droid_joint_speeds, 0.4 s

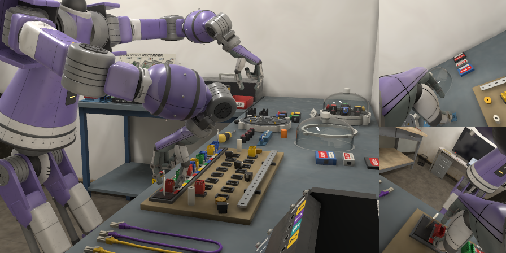R joints 94 32 -92 72 104 -107 -137, 435 -195 48, -4 -5 -100, -100 2 4, 20, tips 15 23 124, 15 71 125, 7 44 69, -10 42 61. L joints 118 71 -96 114 60 -71 62, 516 319 219, 0 0 -100, -97 -25 0, 19, tips 15 -23 125, 15 -70 125, 6 -43 74, -10 -40 66. Torso joints 470. Base. Camera 797 -1075 384, -32 92 -21, 94 33 0

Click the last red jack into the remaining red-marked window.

[0.25, -0.11, -0.16, -0.19, 0.22, -0.07, -0.09, 0.80, 0.000, 0.000, 0.000, 0.000, 0.000, 0.000, 0.000, -0.002, 0.009, 0.000, -0.003, 0.009, -0.01, -0.01, -0.01, -0.01, 0.00, 0.01, 0.00, 0.80, 0.000, 0.000, 0.000, 0.000, 0.000, 0.000, 0.000, 0.000, 0.000, 0.000, 0.000, 0.000, 0.002, 0.000, 0.000, 0.000]
